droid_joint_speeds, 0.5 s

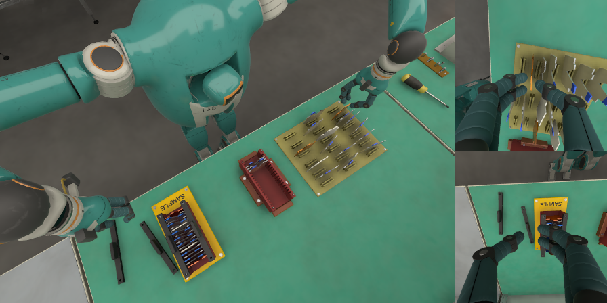R joints 80 104 -53 117 112 -98 -54, 341 -389 236, 0 0 -100, 0 100 0, 21, tips 0 -20 145, 12 18 147, -12 18 147. L joints 121 97 -125 115 -75 69 37, 362 401 97, -5 -1 -100, 99 11 -5, 12, tips 0 15 145, 12 -14 146, -12 -14 146. Torso joints 480. Base. Camera 500 -175 713, -32 17 -93, 53 85 -3

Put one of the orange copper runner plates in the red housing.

[0.00, 0.00, 0.00, 0.00, 0.00, 0.00, 0.00, 0.83, 0.000, 0.000, 0.000, 0.000, 0.000, 0.000, 0.000, 0.000, 0.000, -0.14, -0.06, -0.03, 0.01, -0.07, -0.17, 0.03, 0.91, 0.000, 0.000, 0.000, 0.000, 0.000, 0.000, 0.000, 0.000, 0.000, 0.000, 0.000, 0.000, 0.000]
